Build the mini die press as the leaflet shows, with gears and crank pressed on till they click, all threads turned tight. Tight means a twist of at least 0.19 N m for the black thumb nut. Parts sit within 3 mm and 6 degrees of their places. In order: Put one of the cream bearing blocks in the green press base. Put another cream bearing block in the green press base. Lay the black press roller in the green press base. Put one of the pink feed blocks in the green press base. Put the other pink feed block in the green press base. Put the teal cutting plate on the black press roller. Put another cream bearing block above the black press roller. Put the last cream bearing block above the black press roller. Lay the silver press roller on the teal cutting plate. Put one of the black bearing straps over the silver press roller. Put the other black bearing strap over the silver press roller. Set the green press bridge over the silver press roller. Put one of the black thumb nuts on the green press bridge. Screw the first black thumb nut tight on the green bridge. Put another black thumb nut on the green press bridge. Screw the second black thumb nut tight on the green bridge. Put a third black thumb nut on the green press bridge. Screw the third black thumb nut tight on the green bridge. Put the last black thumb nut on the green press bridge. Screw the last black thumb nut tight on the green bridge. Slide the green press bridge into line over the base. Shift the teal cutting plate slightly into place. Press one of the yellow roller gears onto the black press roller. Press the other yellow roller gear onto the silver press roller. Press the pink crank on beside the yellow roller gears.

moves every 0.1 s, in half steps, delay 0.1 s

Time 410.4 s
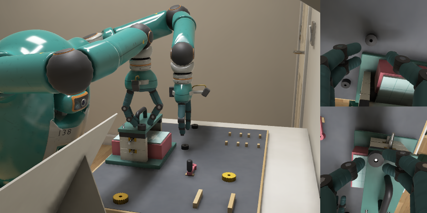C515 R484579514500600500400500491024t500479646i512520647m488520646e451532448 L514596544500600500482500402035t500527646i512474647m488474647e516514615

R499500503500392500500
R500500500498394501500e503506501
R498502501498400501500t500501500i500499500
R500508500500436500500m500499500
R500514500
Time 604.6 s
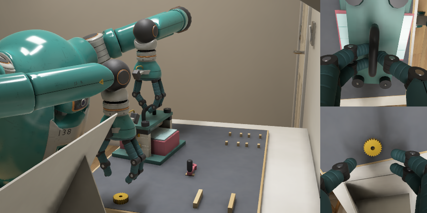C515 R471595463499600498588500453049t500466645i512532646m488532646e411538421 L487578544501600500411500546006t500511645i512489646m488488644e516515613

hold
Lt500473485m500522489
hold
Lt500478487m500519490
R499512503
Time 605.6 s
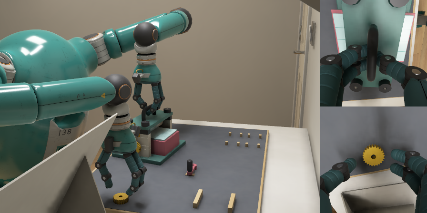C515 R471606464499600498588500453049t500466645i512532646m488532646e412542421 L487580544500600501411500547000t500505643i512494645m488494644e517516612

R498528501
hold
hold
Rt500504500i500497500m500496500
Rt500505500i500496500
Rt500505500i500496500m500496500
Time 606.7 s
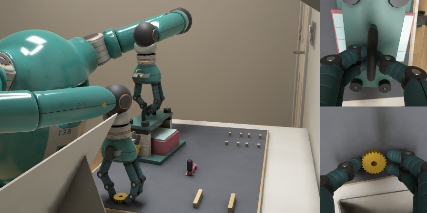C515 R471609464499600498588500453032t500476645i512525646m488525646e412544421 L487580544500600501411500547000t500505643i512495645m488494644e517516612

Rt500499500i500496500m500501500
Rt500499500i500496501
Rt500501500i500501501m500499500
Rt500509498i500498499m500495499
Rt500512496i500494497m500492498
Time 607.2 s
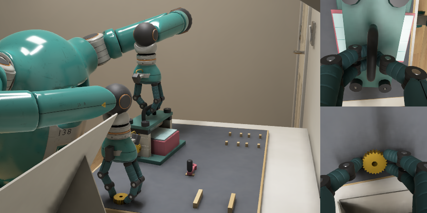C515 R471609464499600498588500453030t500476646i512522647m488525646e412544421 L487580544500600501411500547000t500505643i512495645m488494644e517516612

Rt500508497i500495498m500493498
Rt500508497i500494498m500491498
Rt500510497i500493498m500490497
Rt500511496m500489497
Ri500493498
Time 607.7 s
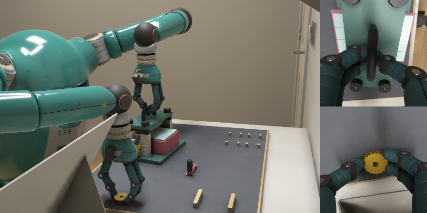C515 R471609464499600498588500453026t500479645i512521646m488524646e412544421 L487580544500600501411500547000t500505643i512495645m488494644e517516612

Rt500512496i500492498m500488497
R499498498
R500478500t500513496
R499454503502500499500
R499444512511500495500m500487496
R497450521522500490500t500513495i500491497
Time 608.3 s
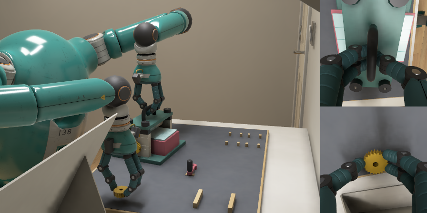C515 R471603464500600499588500453026t500479645i512521646m488524646e412542421 L487580544500600501411499547000t500505643i512495645m488494644e517516612

R496466528528500485500t500514495
R495482533532500483500m500486496
R498490534532500483500
R497492532532500483500
R497490532532500483500
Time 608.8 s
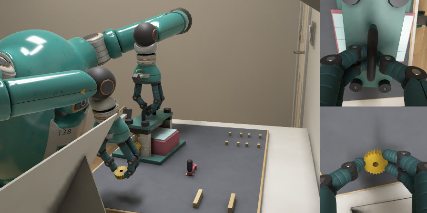C515 R471596474515595528588500453026t500479645i512520646m488524646e399540418 L487581544500600501411499547000t500505643i512495645m488494644e517516612

R495492533534500482500t500515494
R495492533534500482500i500491497m500485495e454496497
R496492535532500483500t500516494i500490497e459496497
R498492534532500483500
R497494532532500483500
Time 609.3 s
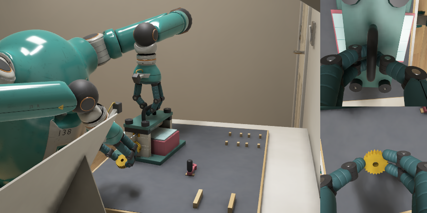C515 R470593484529579555588500453025t500480645i512520646m488524646e388540417 L487581544500600501411499547000t500505643i512495645m488494644e517517612

R497494532532500483500
R498494534532500483500
R496494535534500482500
R496494535534500482500
R498494534532500483500
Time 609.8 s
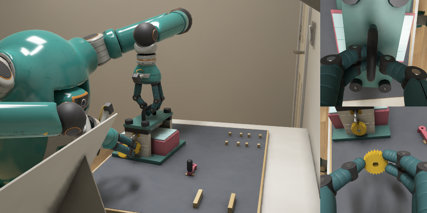C515 R470591493539556573588500453025t500480645i512520646m488524646e382544417 L487581544500600501411499547000t500505643i512495645m488494644e517517612

R498496534532500483500
R496496535532500483500
R497496537531500481500
R497494537531500481500e480600524
R499496536532500483500e478612534
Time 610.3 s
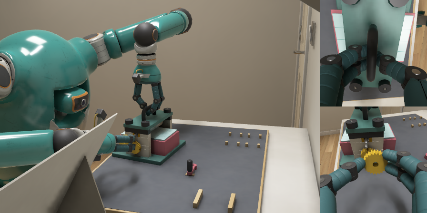C515 R470589504546523586588500453025t500480645i512520646m488524646e377566421 L487581544500600501411499547000t500505643i512495645m488494644e517516612

R502506537528500485500e483616545
R503518536525500486500e491604548
R504526529516500492500
R505528520505500497500
R503518512
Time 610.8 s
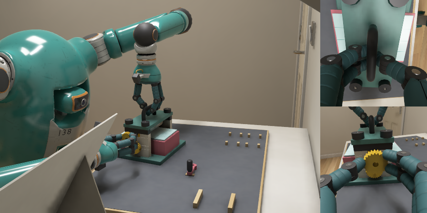C515 R471593512547502588588500453025t500480645i512520646m488524646e375588431 L487581544500600501411499547000t500504643i512495645m488494644e517516612

hold
hold
hold
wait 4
R502498508496498502500
R505496515495498503500
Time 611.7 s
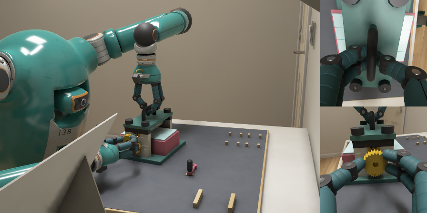C515 R471593513547503588588500453025t500480645i512520646m488524646e376588430 L487581544500600501411499547000t500504643i512495645m488494644e517516612

R507496519495498503500
R505500515
R504500509500500500500i500491498m500484495
hold
hold
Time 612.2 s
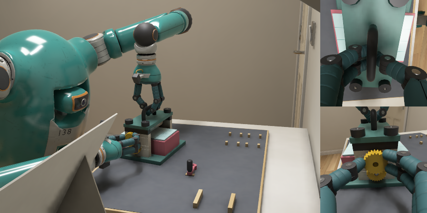C515 R472593516546506589589500454025t500480645i512520646m488524646e380587429 L487581544500600501411499547000t500504643i512495645m488494644e517516612

hold
R503498505
R505498511
R507500515
R507500515
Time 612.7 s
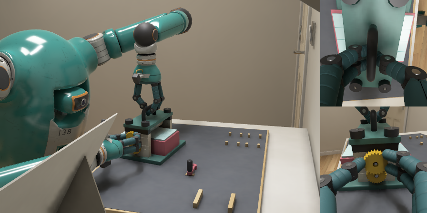C515 R473593517546506589589500454025t500480645i512520646m488524646e381587429 L487581544500600501411499547000t500504643i512495645m488494644e517516612

hold
hold
hold
R504500509t500526487i500482493m500475490
R508500516t500539476i500471487m500465483
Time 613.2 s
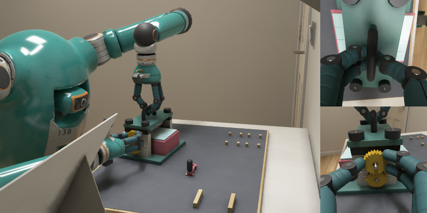C515 R474593519546506589589500454025t500480645i512520646m488524646e384587429 L487581544500600501411499547000t500504643i512495645m488494644e517516612

R508500518t500540474i500470485m500463481
R508500518t500540474i500470486m500462481
R511500524i500471487
R512502525i500469485m500464484
R512502525
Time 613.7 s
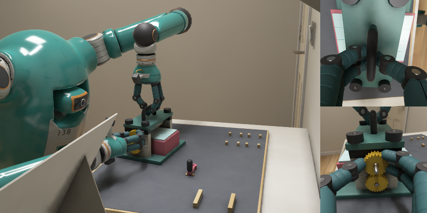C515 R475593522546506588589500454022t500481644i512519645m488524645e386587429 L487581544500600501411499546000t500504643i512495645m488494644e517516612

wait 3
R513504523
hold
hold
R508502516t500535480i500474489m500468487
R504502509t500530485i500478492m500472490
R501500502t500525489i500483494m500476493
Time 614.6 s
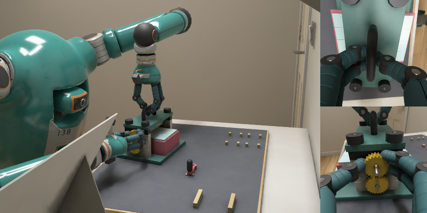C515 R475593522546506588589500454022t500482643i512518645m488524646e386587430 L487581544500600501411499546000t500504643i512495645m488494644e517516612

R498500496t500520493i500487496m500481495
R497500493t500514495i500491497m500485496
R495500489t500511497i500494498m500488497
hold
hold
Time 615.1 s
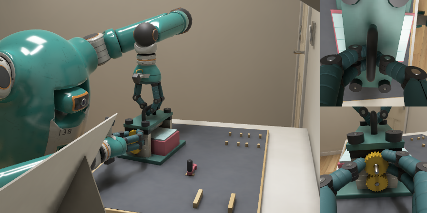C515 R475593521546506589589500454024t500481645i512519646m488525647e385588430 L487581545500600501411499547000t500504643i512495645m488494644e517516612

Rt500509497i500495499m500491498
Rt500503499i500498499m500497499
Rt500499500i500501500m500501500
Rt500498500i500502500m500502500
Rt500497500i500503500m500503500
Rt500496500i500504500m500504500
Rt500493500i500506500
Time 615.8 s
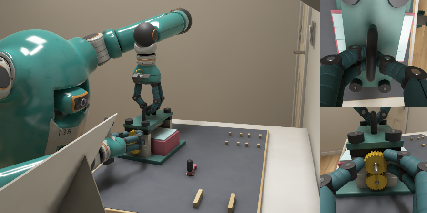C515 R475593520546506589589500454031t500477645i512522646m488528647e384587430 L487581544500600501412499547000t500504643i512495645m488494644e517516612

Rt500494500m500500499
Ri500504500
Rt500498500
hold
Rt500499500
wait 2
R490500483 L501492497t500487493i500510495m500509496
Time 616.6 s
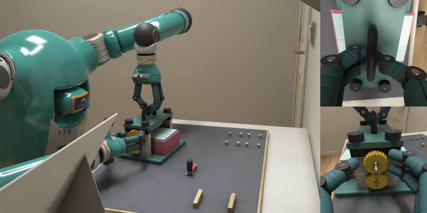C515 R475593520546506589589500454041t500470645i512529646m488529646e384587430 L487581544500600501411499547000t500504643i512495645m488494644e517516612

R481498465e466486494 L501496497t500501500i500501500m500501500
R480486461 L501496497t500502500i500498500m500498500
R484470470 L502498499t500502500i500497500m500497500
R490448483 L502500499t500502500i500496500m500496500
R501432493498498501500 Lt500509500i500490500m500490501
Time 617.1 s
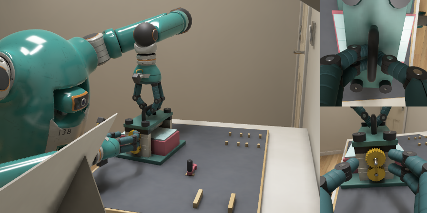C515 R470588513546506589589500454042t500470645i512529646m488529646e377581427 L487581544500600500411500546000t500508644i512492645m488492644e517517612

R517442499486496502500 Lt500516501i500487501m500487502
R531466496474492505500t500504500i500497500m500496500 Lt500515501i500488501
R538488496468490508500t500505500i500496500 Lt500508501
R540502495466490507500i500496500m500496500 Li500496501m500497501
R540510495466492507500t500505499i500497500m500497500 L498504501m500498501
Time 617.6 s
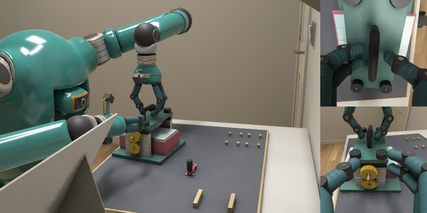C515 R477579512540525588592496460035t500474645i512526646m488526646e392563420 L487581544500600501411500546028t500524645i512478646m488479646e517517612

R540512495464492508500t500517495i500488497m500487497 L498508501
R540512495464490508500t500505499i500497500m500496500e569448501 L500510500
R538510496464490508500t500496502i500502501m500502501e570456507 L500508500
R538510496467490509500t500491503i500505502e570464514 L500508500
R538510496467492509500e570468518 L500510500m500499500
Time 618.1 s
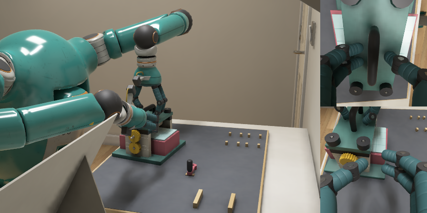C515 R487583510530555578595491471025t500479645i512522646m488521646e411551421 L487582544500600500411500546029t500524645i512477646m488478647e517518612

R540512495464492508500 L500512500
R540512497464490508500 L500516500t500500501
R540512497466490507500
R540512497466492507500
R540512497464492508500 Li500499501m500499501
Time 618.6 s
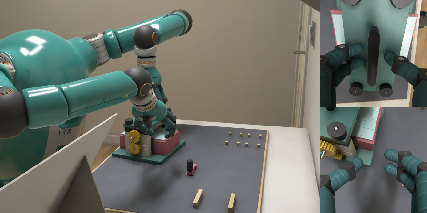C515 R497587508519579559598490482030t500476646i512523647m488524647e430544429 L487582544500600500411500546029t500524645i512477646m488478646e517518612

R540514497464490508500 Lt500501501
R540514497466490507500 Lm500498501
R540514497466490507500
R539512498464490508500
R539514498464492508500 Lt500501502
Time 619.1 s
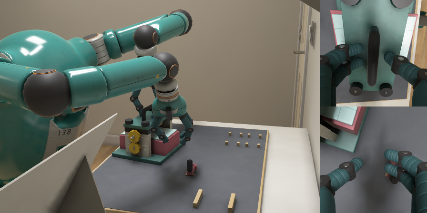C515 R507591507508595532600494494030t500476646i512523647m488524647e447538443 L487582544500600500411500546029t500524645i512477646m488478646e517518612

R540514497466492507500
R539514498466490507500
R532512498471492504500e538480559 Lm500498501
R523510498479494503500 Lt500502501
R514504498489498501500 Lt500503501
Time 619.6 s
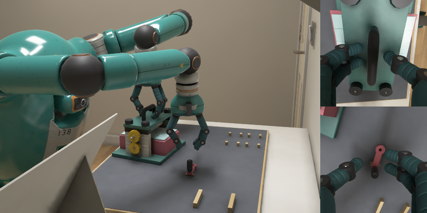C515 R517595505501600503600499503030t500476646i512523647m488524647e458533458 L487582544500600500411500546029t500523646i512477647m488477647e517518612

hold
R502500499
R500500500500500500500
R502504499 Lt500503501m500497501
R503524501500496500500
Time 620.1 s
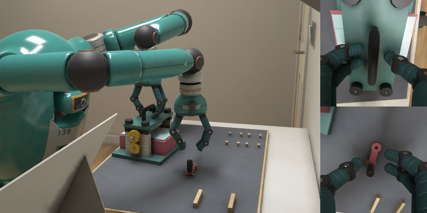C515 R518595505500600500600500503030t500476646i512523647m488524647e459533459 L487582544500600500411500546029t500524645i512477647m488478647e517518612

R503544503500492500500
R503552503501494502500
R503548501500496500500 Li500498501
R503542501500498500500
R502536499 Lt500503502m500496501
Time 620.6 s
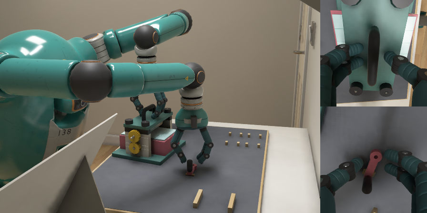C515 R518607506500600500600500508030t500476646i512523647m488524647e460540460 L487582544500600500411500546029t500524645i512477646m488478647e517518612

R502520499
R502508499 Lt500504502
hold
Rt500505500i500495500m500496500
Rm500495500
Rt500506500i500494500m500495500
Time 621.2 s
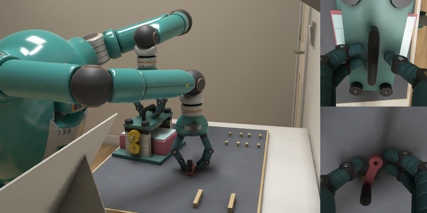C515 R518610506500600500600500508026t500478646i512521647m488522647e460542461 L487582544500600500411500547029t500523646i512477647m488477647e517518612

Rt500506500i500494500m500495500 Li500498501
Rt500505500i500494500m500495500
Rt500506500i500494500m500495500 Lt500505501
Rt500505500i500494500m500495500
Rt500501500i500497500m500494500
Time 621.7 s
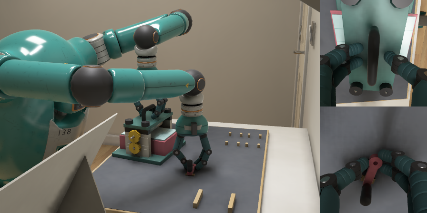C515 R518610506500600500600500508011t500486646i512513647m488515647e460542461 L487582544500600500411500547030t500524645i512478647m488477647e517518612

Rt500506497i500495498m500495498 Li500497501
Rt500513494i500490496m500491496
Rt500519491i500487494m500488494
hold
Ri500486494m500487495
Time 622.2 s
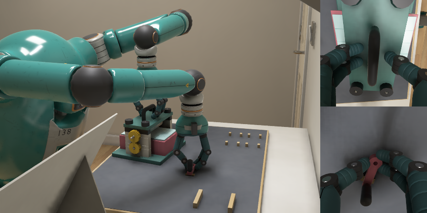C515 R518610506500600500600500508008t500488645i512512647m488513647e460542461 L487582544500600500411500547030t500524645i512478646m488477647e517518612

Li500496501
hold
Lt500504502
hold
hold
R502502499 Li500496501m500498501
Lt500505502
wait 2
R502474499
R502446499e500466500
R498428501504500498500e494456492
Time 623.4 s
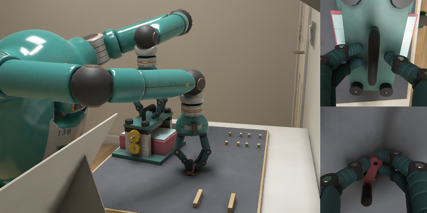C515 R518606506500600500600500508007t500488645i512511647m488513647e460538461 L487582544500600500412500547030t500524645i512477647m488477647e517518612

R491424500507500497500e486460480
R479436498519502493500e470476454
R468456497528502489500
R460476499534502487500
R458490500535504486500 Lt500505502i500498501
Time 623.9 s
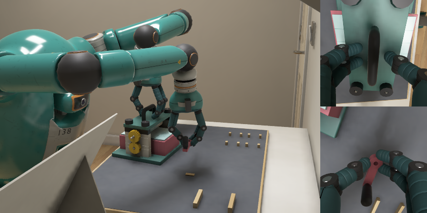C515 R513590506507599515600492506007t500488645i512511647m488513647e451534447 L487582544500600500411500547030t500524645i512476647m488477647e517518612

R460498499536504488500
R460500499536502488500
R460500499537502485500
R460500499537504485500
R458500500535504486500e423530452 Lm500498500
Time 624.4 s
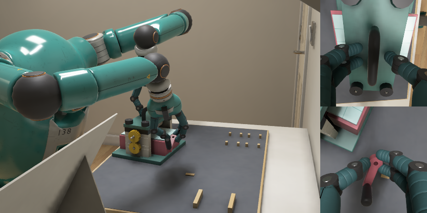C515 R503589507519588543598479499007t500488645i512511647m488513647e436541433 L487582544500600500411500547030t500524646i512477647m488477647e517518612

R458502500535502486500e424528460
R460502499535502486500
R460502499535502486500
R460502499535502486500
R461504501536502488500 Lm500500501
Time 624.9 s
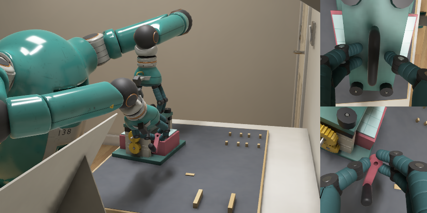C515 R491588508532564570594467487007t500488645i512511647m488513647e411552421 L487582544500600500411500547031t500524646i512477647m488476647e517518612

R461504501536504488500 Li500499501
R461504501535504486500 Lm500501500
R459504501534502484500 Lt500505501
R459504501537502485500
R461504501535502486500
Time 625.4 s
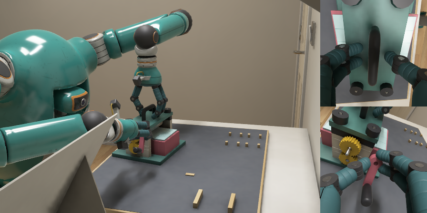C515 R480588509541533585588462472007t500488645i512511647m488513647e390567421 L487582544500600500411500547031t500525646i512477647m488476647e517518612

R460506503535504486500
R464514508534504487500
R470524512530502488500e447584547 Lt500504502i500498501
R486532513518500492500
R500532515507500497500 Lt500503502
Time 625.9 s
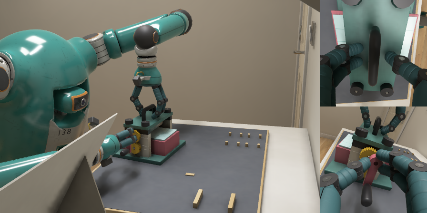C515 R471590510545504589583462459007t500488645i512511647m488513647e376585429 L487582544500600500411500547031t500525645i512477647m488477647e517518612

R505522511
hold
hold
hold
R503500507500506500500 Lt500503501
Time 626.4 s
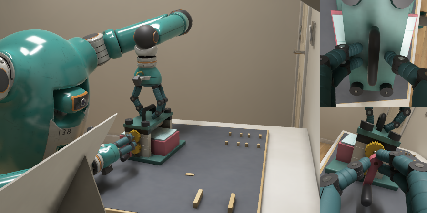C515 R471594512545500589583462458007t500488645i512511647m488513647e376591432 L487582544500600500411500547030t500524646i512477647m488477647e517518612

R507500515503512501500
R508500518
R508500516
R506500508
Lm500501500
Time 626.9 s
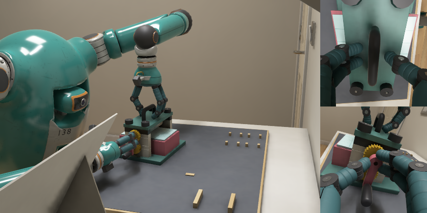C515 R473594516550499587580463453007t500488645i512511647m488513647e376592433 L487582544500600500411500547030t500524645i512477647m488477647e517518612

hold
hold
R506500508t500526485i500478488m500478489 Lt500502501
R509500515t500538473i500468480m500468481
R510500517t500539471i500466479m500466480
R509500515t500539471
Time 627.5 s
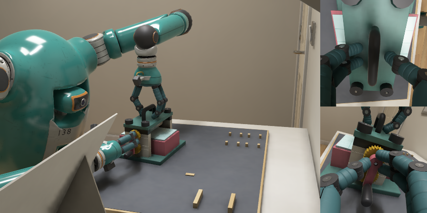C515 R473594518550499587580463454006t500489645i512511646m488513646e378592433 L487582544500600500411500547030t500524645i512477647m488477646e517518612

R510500517i500467480
R513500523t500538472
Rt500538471m500467481
hold
R513498518500500500500
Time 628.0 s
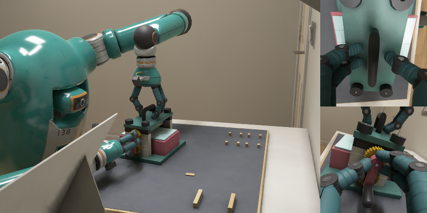C515 R474594519550499587580463453005t500490643i512511646m488513646e379593433 L487582544501600500412500547030t500524645i512477647m488478646e517518612

hold
Lt500502502
R514500520
R515500522
R513498523 Li500499500
hold
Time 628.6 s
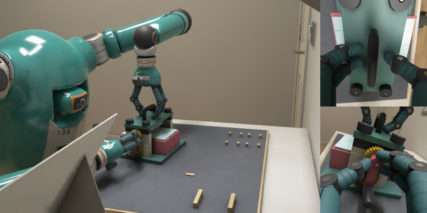C515 R474594520550499586580463453005t500490643i512511646m488513646e380593434 L487582544500600501412500547029t500523646i512476647m488478646e517518612

hold
Lt500504501
hold
Li500500501m500499500
hold
R511500519
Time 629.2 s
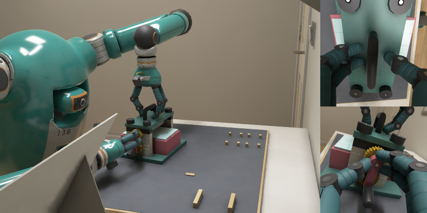C515 R475594520550499586580463453005t500490643i512511646m488513646e381593434 L487582544500600501412500547029t500523645i512477646m488478646e517518612

R512500521
R510498522 Lt500504502
hold
hold
hold
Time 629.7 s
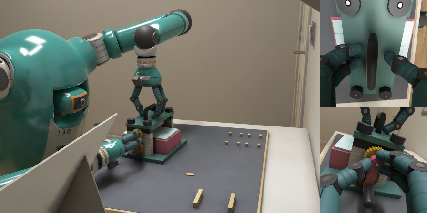C515 R475594521550499586580463453005t500490643i512511646m488513646e381593434 L487582544500600501412500547029t500523645i512477647m488477646e517518612

hold
R505500506t500536474i500468481m500468482
R501500497t500532479i500472485m500472485
R497500493t500528484i500476488m500476489e493492494 Lt500505501
R495500489t500523488i500481491m500481491
R497500488t500518492i500485494m500486494 Li500498501
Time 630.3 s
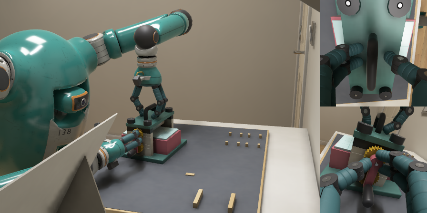C515 R475594520550499587580463453006t500489644i512511646m488513646e380593433 L487582544500600500411500547029t500524645i512478646m488477646e517518612

R498502492t500513495i500490496m500490496
hold
Lt500504502
Rt500510496i500492497m500493497 L499516503i500497501
Rt500503499i500497499m500497499 Lm500500501
Rt500499500i500501500m500501500
Rt500498500i500502500m500502500 Li500497501
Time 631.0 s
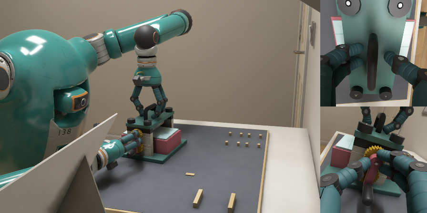C515 R475594520550499587580463453010t500487646i512513647m488515647e380593433 L487582544500600500412500547029t500524645i512478646m488477647e517518612

Rt500497499i500503499m500503499
Rt500496499i500504499m500504499
Rt500493500i500508499m500505500
Ri500506500
Li500496501
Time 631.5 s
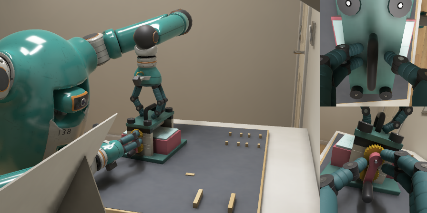C515 R474594519550499587580463453023t500480645i512520646m488520647e379593433 L487582544500600500411500547029t500524645i512478647m488477647e517518612

Ri500501500
Rt500499500
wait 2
R492500484 L504508509m500499500
R485498467 L508500516
R478490462496500502500 L507494515500498500500
R475476465491500504500 L503488507i500500501
